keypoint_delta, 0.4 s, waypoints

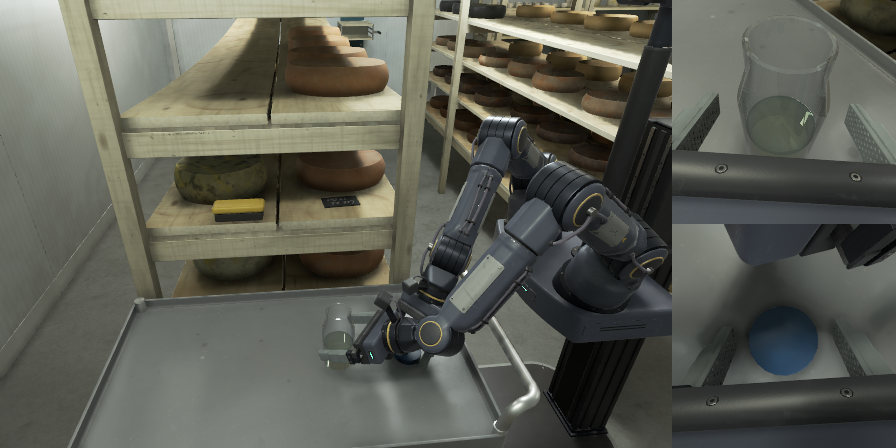R 152 704 699, -38 87 -32, -65 0 76, 84. L 8 651 684, -79 43 44, 49 0 87, 110. Camera 1569, 0 49 87, 100 0 0

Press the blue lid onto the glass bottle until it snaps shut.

R500500500475500530526500469 L500500500480501465520501535
